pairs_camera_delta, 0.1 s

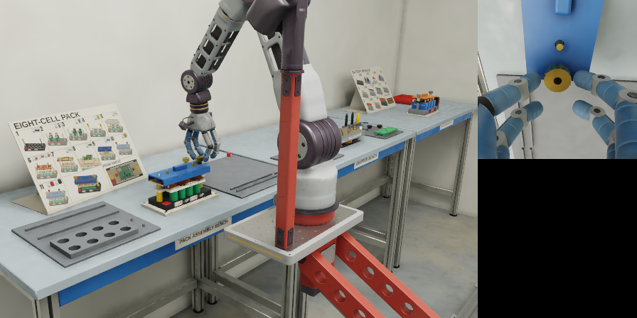R -118 -14 1548, 5 93 37, -80 -18 58, 33, tips 18 -24 146, 18 25 147, -18 25 146, -18 -25 146. Base. Camera 1430, 1 -96 -29

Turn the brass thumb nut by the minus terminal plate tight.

position x=-8 y=-1 z=+4 rotation rx=+0.4 ry=-28.7 rz=-8.6 thumb thumb_x=+0 thumb_y=+0 thumb_z=+0 index index_x=+0 index_y=+0 index_z=+0 middle middle_x=+0 middle_y=+0 middle_z=+0 ring ring_x=+0 ring_y=+0 ring_z=+0 | base forward=+0 left=+0 turn_left=+0.0
